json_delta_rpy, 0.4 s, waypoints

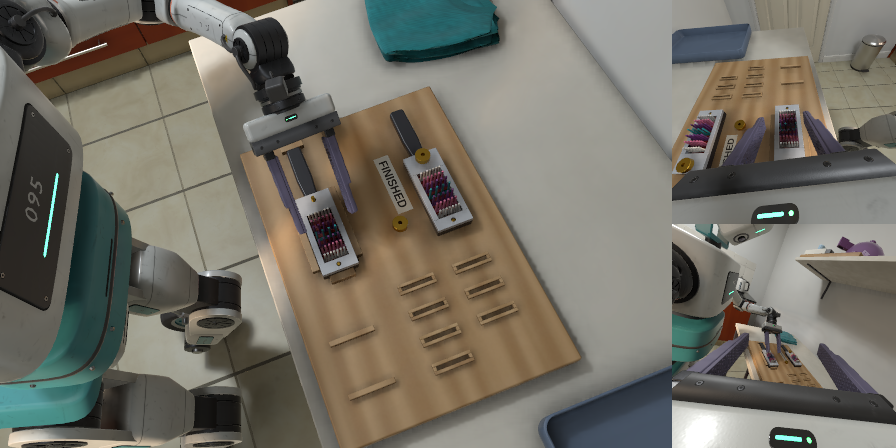R 290 -302 332, 26 96 -7, 93 -24 27, 128. L 425 82 93, 23 -74 -63, -94 -33 5, 71. Camera 486 -292 849, -6 43 -90, 99 -7 -10

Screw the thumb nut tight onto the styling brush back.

{"right": {"position": {"x": 0.1, "y": -0.1, "z": -0.1}, "rotation": {"roll": 0.0, "pitch": 0.0, "yaw": -0.1}}, "left": {"position": {"x": 35.0, "y": -0.4, "z": 4.2}, "rotation": {"roll": 12.8, "pitch": 18.0, "yaw": 24.1}, "grip": 0.31}}
